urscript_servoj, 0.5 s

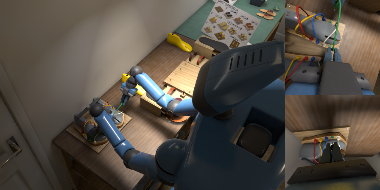R joints 6 37 75 30 -107 -89, 655 -170 934, 9 47 -88, -99 -3 -12, 11. L joints -14 37 74 26 -102 -61, 626 -19 925, 1 -44 -90, -99 -12 4, 11. Torso joints 645. Base. Camera -119 680 2285, 40 -54 -75, -80 -60 0
servoj([0.1075, 0.6498, 1.3095, 0.5233, -1.8668, -1.5554]) # right
rq_move(226) # right
servoj([-0.2476, 0.6526, 1.2880, 0.4469, -1.7825, -1.0670]) # left
rq_move(226) # left
set_torso([0.645])
set_base([0.000, 0.000, 0.0000])

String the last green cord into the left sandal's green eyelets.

servoj([0.0740, 0.6713, 1.1449, 0.5116, -1.7664, -1.4896]) # right
rq_move(255) # right
servoj([-0.2250, 0.6688, 1.1360, 0.5049, -1.6651, -1.2692]) # left
rq_move(255) # left
set_base([0.000, 0.000, -0.0003])
